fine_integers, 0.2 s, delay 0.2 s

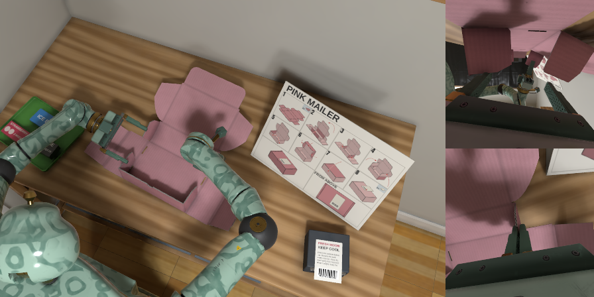R 599 -107 888, 30 -3 -95, -8 -100 1, 3. L 541 136 915, -2 -97 -23, 98 -7 21, 110. Base. Camera 107 -379 2100, 41 19 -89, 42 -91 0
59943,-10717,88780,30842,-1143,4712,262,54074,13634,91535,15043,11826,-9596,10999,0,0,0

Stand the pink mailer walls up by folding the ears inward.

57019,-10472,87513,30193,-943,7937,314,54222,13667,90802,15220,11694,-9211,10971,-7,2,0
